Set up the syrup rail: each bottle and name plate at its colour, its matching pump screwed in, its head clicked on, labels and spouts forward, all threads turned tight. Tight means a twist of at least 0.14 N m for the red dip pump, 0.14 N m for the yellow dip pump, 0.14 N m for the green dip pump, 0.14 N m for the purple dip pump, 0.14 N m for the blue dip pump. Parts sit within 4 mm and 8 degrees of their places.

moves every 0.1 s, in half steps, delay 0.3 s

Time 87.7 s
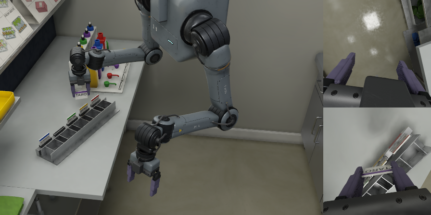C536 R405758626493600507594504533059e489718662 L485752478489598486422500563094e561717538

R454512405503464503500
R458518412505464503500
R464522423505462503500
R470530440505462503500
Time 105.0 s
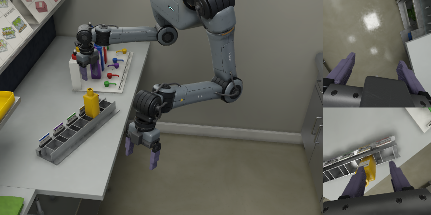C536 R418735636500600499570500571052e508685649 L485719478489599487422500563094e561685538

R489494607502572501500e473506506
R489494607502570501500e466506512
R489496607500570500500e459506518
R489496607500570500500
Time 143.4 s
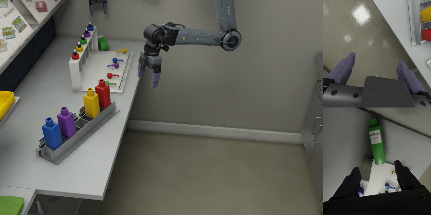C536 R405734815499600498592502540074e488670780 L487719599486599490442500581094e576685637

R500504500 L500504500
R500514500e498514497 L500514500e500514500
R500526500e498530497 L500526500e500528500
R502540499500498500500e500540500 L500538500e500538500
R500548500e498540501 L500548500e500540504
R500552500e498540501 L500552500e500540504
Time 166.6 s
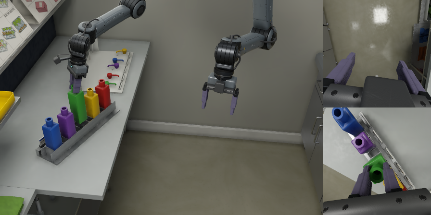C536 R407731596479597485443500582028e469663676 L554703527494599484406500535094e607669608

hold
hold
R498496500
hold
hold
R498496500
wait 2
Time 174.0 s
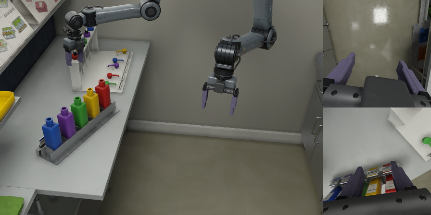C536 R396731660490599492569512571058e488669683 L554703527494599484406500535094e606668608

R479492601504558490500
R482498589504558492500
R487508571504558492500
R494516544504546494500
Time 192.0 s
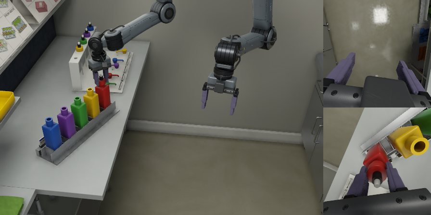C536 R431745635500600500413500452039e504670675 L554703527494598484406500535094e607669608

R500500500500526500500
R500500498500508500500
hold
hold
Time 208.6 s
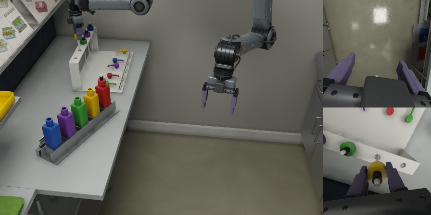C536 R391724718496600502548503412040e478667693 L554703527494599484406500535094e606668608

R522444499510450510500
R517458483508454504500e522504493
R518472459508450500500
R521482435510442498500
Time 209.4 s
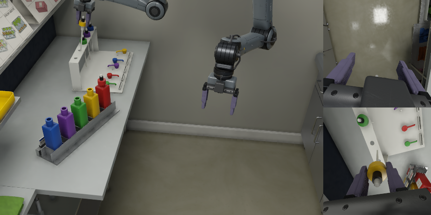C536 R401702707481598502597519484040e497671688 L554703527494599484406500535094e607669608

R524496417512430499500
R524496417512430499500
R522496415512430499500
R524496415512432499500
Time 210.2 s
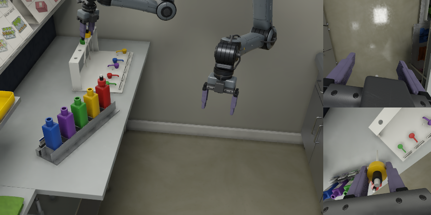C536 R412700670481598502559509580040e507671687 L554703527494599484406500535094e607669608

R522496415512430499500e484500491
R524498417512430499500
R524498415512430499500
R524496415512432499500
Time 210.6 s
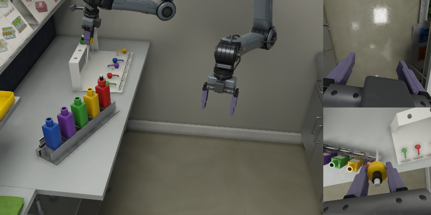C536 R418699651481598502509499600040e505671686 L554703527494598484406500535094e607668608

R524496415512432497500
R524496417512432497500
R524498419512434499500
R519502439510448498500
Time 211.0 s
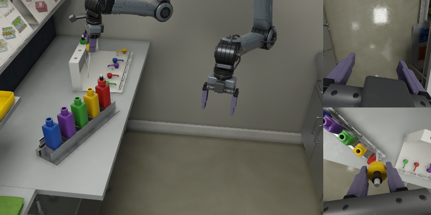C536 R423699632481598502457489590040e501671682 L554703527494599484406500535094e607669608

R510506460506464498500
R505506480502480500500
R502504492500494500500
hold
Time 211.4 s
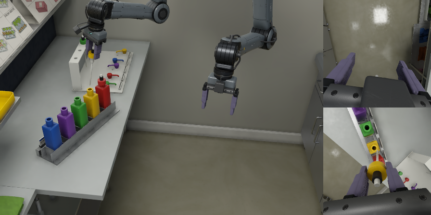C536 R427699617482598503423484561040e497670674 L554703527494598484406500535094e607669608

hold
R492526502498500498500
R482558501498500494500
R474576503499500486500
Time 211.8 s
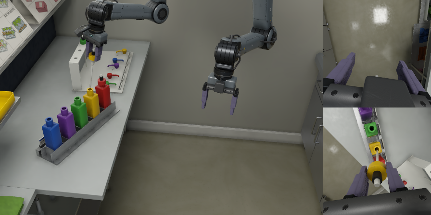C536 R428699615482598502419484557040e496669673 L554703527494599484406500535094e606669608

R470582503497500482500
R474588503499500484500
R480590501501500488500e444490507
R486580501502500494500
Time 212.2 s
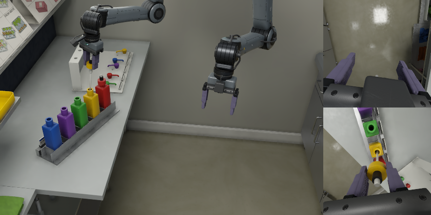C536 R424712615489599501418491557040e492669674 L554703527494599484406500535094e606669608

R492568504502500500500
R496554506
R496542506
R496530502
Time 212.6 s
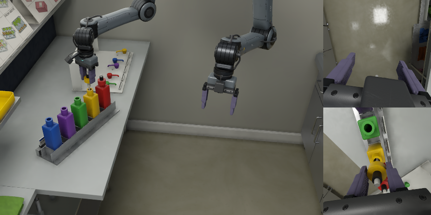C536 R420731615498600502418497557040e481667675 L554703527494598484406500535094e606668608

R498524500
R500518500500500500500
R502514500498500498500
R502512498496500498500
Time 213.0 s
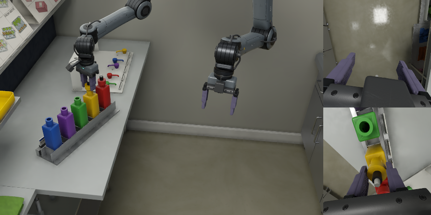C536 R419740616497600502418497557040e476666679 L554703527494599484406500535094e606668608

R504510498496500496500
R502504498
hold
hold
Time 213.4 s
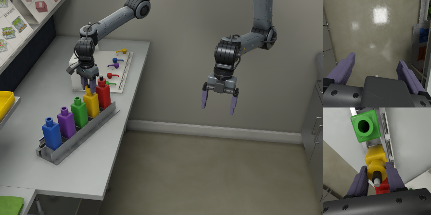C536 R420743616499600500418499557040e475666679 L554703527494599484406500535094e606668608

R502502498500530498500
R502502498498564498500
R502504498498586500500
R502504498498602500500
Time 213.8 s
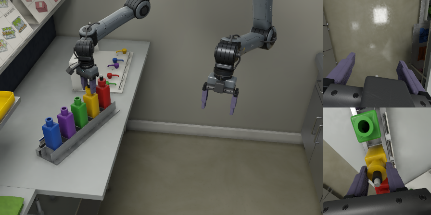C536 R420743616499600500419499559040e475665679 L554703527494599484406500535094e606668608

R502504498498610500500
R502504498498610500500
R502504496498610500500
R502504496498610500500
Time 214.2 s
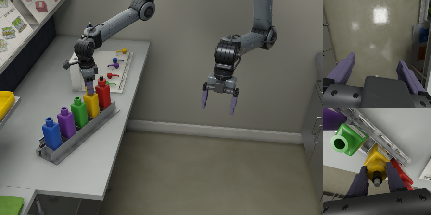C536 R420743616500600500475500597040e480667677 L554703527494599484406500535094e606668608

R502504496498610500500
R502504496498610500500
R502504496498610500500e519500473
R502504496498610500500
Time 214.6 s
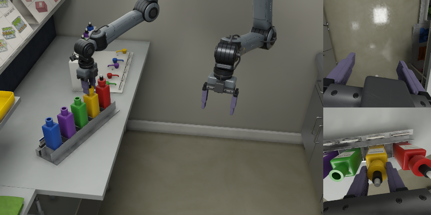C536 R420743616500600501555499584040e485668675 L554703527494599484406500535094e606668608

R502504496498610502500
R500504496500610502500
R500504496500610500500
R500504498498610500500e504486452
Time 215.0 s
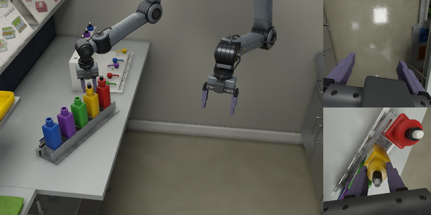C536 R420743616500600500599500516040e489668670 L554703527494599484406500535094e607669608

R500504498498610500500
R502504496500610500500
R502504498500610498500
R502504498500610498500e501488468
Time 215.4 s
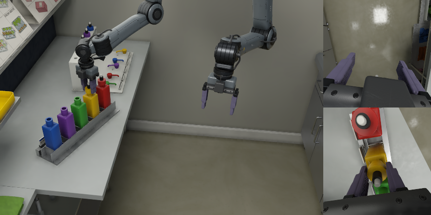C536 R420743616500600499578500438040e490666662 L554703527494598484406500535094e606668608

R504504498500610498500e500496490
R502504500498610500500e502500500
R502504498498610500500e502500502
R502504498498610498500e502500500
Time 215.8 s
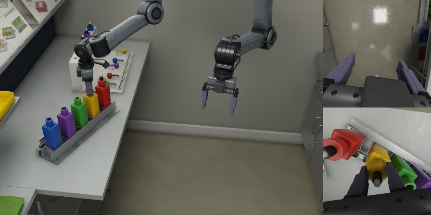C536 R420744616499600500507501400040e490663653 L554703527494599484406500535094e606668608

R502504498498610498500e502498494
R502504498498610500500e502498494
R502504500498610500500e502500498
R502504500498612500500e502502502
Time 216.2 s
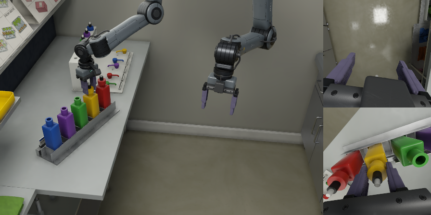C536 R420744616500600500431500428040e490663654 L554703527494599484406500535094e606668608

R502504498498610500500e502502502
R502504498498610500500e500502502
R502504498498610500500e502500502
R502504498498606500500e500498496
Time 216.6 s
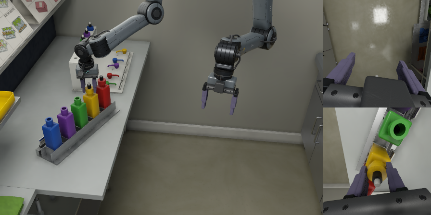C536 R420744616500600500400500503040e490663653 L554703527494599484406500535094e606668608

R502504498498584498500e500498494
R502504498498558498500e500500498
R504504498498532500500
hold
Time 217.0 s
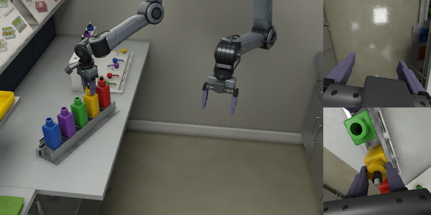C536 R420744616499600500432499573040e490663653 L554703527494599484406500535094e606668608

R502502498
hold
R502504498500500498513
hold
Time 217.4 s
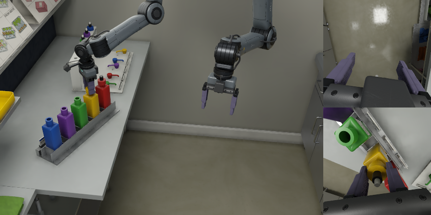C536 R420744616499600500448499585040e490663653 L554703527494599484406500535094e606668608

hold
R502502500498500500500
R498498500498496500500
R500500500500470500500
R500500500500440500500
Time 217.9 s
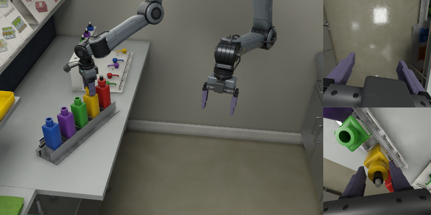C536 R420745616500600500448500585053e490662653 L554703527494599484406500535094e606668608

R500500502500416500500e500518544
R500500500500398500500
R500500500500392500500
R500500498498392500500
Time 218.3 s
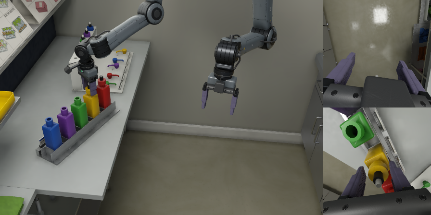C536 R420744616500600500430500571053e490664655 L554703527494599484406500535094e606668608

R500500500498392500500
R500500502500392500500
R498500502500392500500
R500500500498392500500
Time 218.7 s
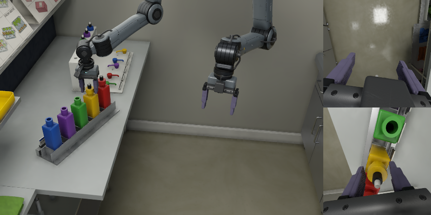C536 R420744615500600500400500499053e489667665 L554703527494599484406500535094e606669608

R500500498498392500500
R500500500500392500500
R500500500500392500500
R500500500500394500500e475496519
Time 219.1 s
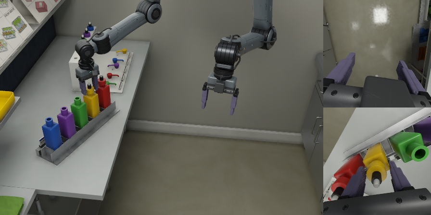C536 R420744616500600500434500425053e488668671 L554703527494599484406500535094e606669608

R500500500500394500500
R498500500500392500500
R500500500500392498500
R500500500500392498500
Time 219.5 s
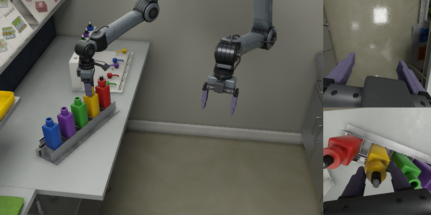C536 R420744616499600500510500401053e484668676 L554703527494599484406500535094e606668608

R498500498500392500500
R500500500500392500500
R500498500500392500500
R500500500500392498500
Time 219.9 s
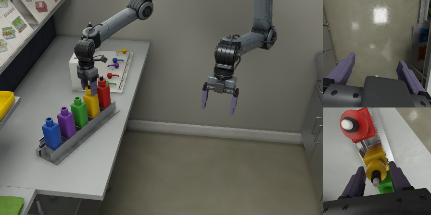C536 R420744616500600500581500441053e477666678 L554703527494599484406500535094e606668608

R500500500500394498500
R498500500500394500500
R500500500500392500500
R500500500500392500500
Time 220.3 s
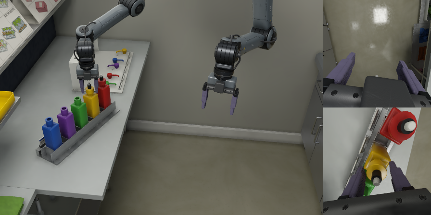C536 R420744616500600500598500520053e466662680 L554703527494599484406500535094e606668608

R500500498500392500500
R500500500500392500500
R500500500500392500500
R500500500502392500500
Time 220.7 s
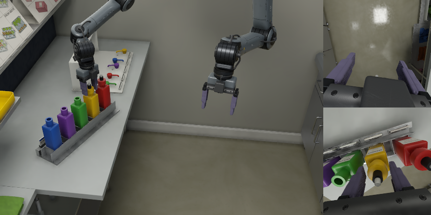C536 R420744616500600500552501586053e456656682 L554703527494599484406500535094e606668608

R500498500500392500500
R500498498500396500500e478480499
R500500500500418500500
R500500498500444500500
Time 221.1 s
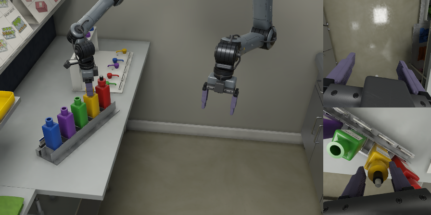C536 R420745616500600500471500596053e448650681 L554703527494599484406500535094e606668608

R498500500500470500500
hold
hold
R500500500500502500460
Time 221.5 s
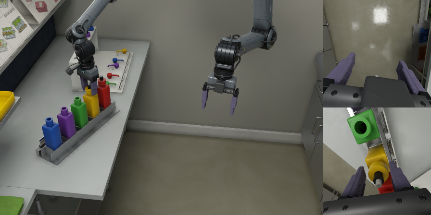C536 R420744616500600500420500560053e444647681 L554703527494599484406500535094e606668608

R500500500500500500460
R500500500500500500460
hold
R500500500500500500460
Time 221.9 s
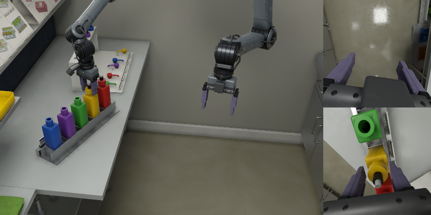C536 R420744616500600500418500557053e443646681 L554703527494599484406500535094e606668608

hold
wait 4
R500500500500530500500
R500500500500564500500
R500500498500586500500
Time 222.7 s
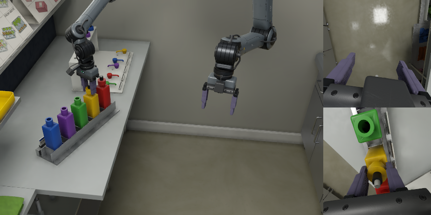C536 R420744616500600500418500557039e443646681 L554703527494599484406500535094e606668608

R500500498500600500500
R500500498498608500500e532528503
R502500498498610500500
R502500498498610500500
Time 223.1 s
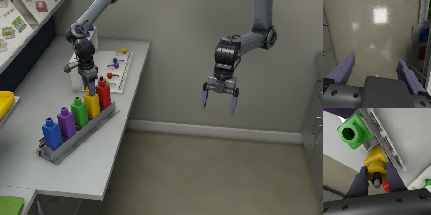C536 R420744616500600500447500585039e446649681 L554703527494599484406500535094e606668608

R500500496498608498500
R500500496498608498500
R500500496498608500500e546528496
R500500496498610500500
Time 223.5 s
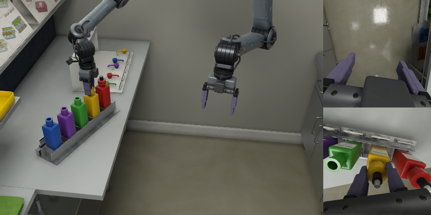C536 R420745616499600500527500596039e453654682 L554703527494599484406500535094e606668608

R500500496496610500500
R500500496498608502500
R500500496498608502500
R500500496498608502500
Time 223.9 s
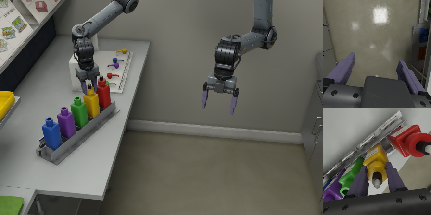C536 R420745616500600501590499544039e462660680 L554703527494599484406500535094e606668608

R498500496498608500500
R498500496498608500500
R500500496498610502500
R500500498498610502500
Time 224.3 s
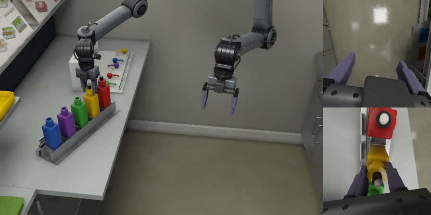C536 R420745616500600501593500464039e473665679 L554703527494599484406500535094e606668608

R498500498498608502500
R498500496498608500500
R498500498498608500500
R498500498500608502500
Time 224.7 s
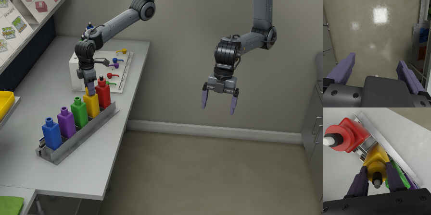C536 R420745616500600500536500407039e481667677 L554703527494599484406500535094e606668608

R500500498500608502500
R500500498500608502500
R498500498500608502500
R498500498500608500500
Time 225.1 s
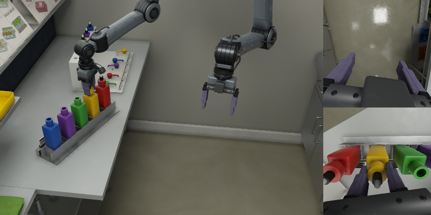C536 R420745616501600500455500411039e487668673 L554703527494599484406500535094e606668608

R498500500498608500500e507496472
R500500500498608502500
R500500500500608502500
R498500498500610500500
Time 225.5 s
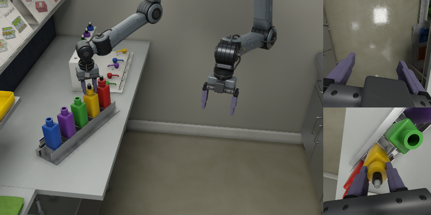C536 R420745616500600500404501473039e489667667 L554703527494598484406500535094e606668608

R500500500500606500500
R502500500500586500500
R502500500500560498500e497490478
R504502500502532498500
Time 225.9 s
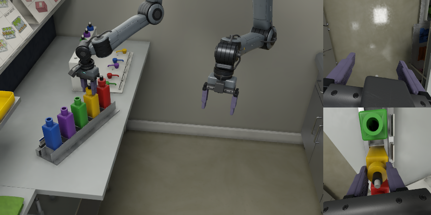C536 R420745616500600499415500552040e490665659 L554703527494598484406500535094e607668608

hold
R502500498500504500500
hold
R502500498500502500513
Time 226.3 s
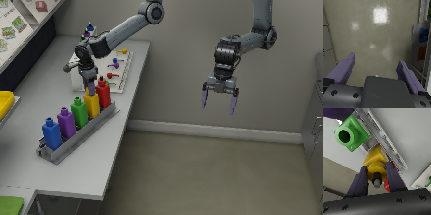C536 R420745616500600500447500585040e490663653 L554703527494598484406500535094e606668608

hold
hold
hold
hold
R500500500
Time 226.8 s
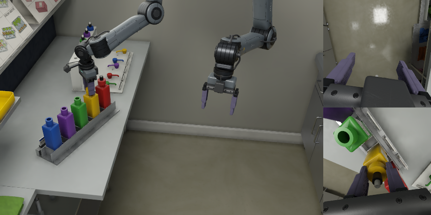C536 R420745616499600500448500585039e490663653 L554703527494599484406500535094e606668608

R500496500500498500500
R500472500500490500500
R498448502500482500500
R496440508500478500500
